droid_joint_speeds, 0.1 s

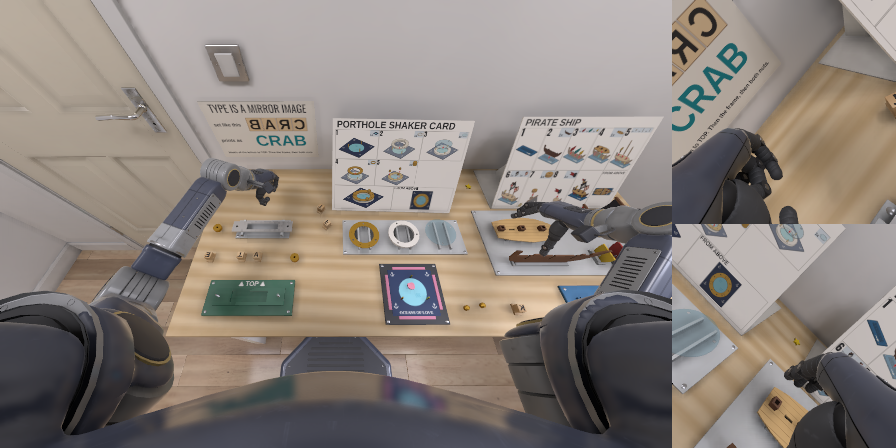R joints 88 43 -45 84 58 -87 -43, 402 -526 138, 0 0 -100, 98 18 0, 96, tips 15 -12 123, 21 106 124, 4 106 125, -13 107 122, -28 104 102. L joints 49 48 -72 79 44 -59 1, 585 219 67, -1 0 -100, -94 33 1, 16, tips 17 -25 106, 17 -69 108, 6 -44 74, -10 -40 66, -21 -39 60. Torso joints 579. Base. Head 0 58. Camera 102 -1 666, 53 0 -85, 0 -100 0

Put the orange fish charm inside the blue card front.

[-0.01, 0.03, 0.01, 0.01, 0.02, -0.03, 0.03, 0.00, 0.000, 0.000, 0.000, 0.000, 0.000, 0.000, 0.000, 0.000, 0.000, 0.000, 0.000, 0.000, 0.000, 0.000, 0.000, -0.26, 0.34, 0.30, -0.88, 0.18, 0.17, -0.02, 0.83, 0.000, 0.000, 0.000, 0.000, 0.000, 0.000, 0.000, 0.000, 0.000, 0.000, 0.000, 0.000, 0.000, 0.000, 0.000, -0.017, 0.000, 0.000, 0.00, 0.00, 0.00]
